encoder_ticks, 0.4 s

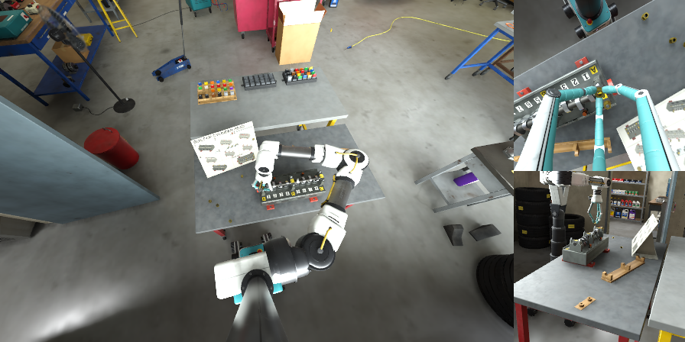R joints 92 50 -95 119 -91 87 -143, 396 -138 211, 1 0 -100, 85 52 0, 12, tips 0 -12 198, 10 6 199, -11 6 199. Torso joints 431. Base. Camera 44 -23 1137, 45 -10 -89, -23 -97 0
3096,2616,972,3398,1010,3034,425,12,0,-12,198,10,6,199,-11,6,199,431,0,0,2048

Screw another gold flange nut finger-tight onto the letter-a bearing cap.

3088,2617,968,3403,1001,3032,361,0,0,1,194,-6,-5,192,8,-4,191,431,0,0,2048
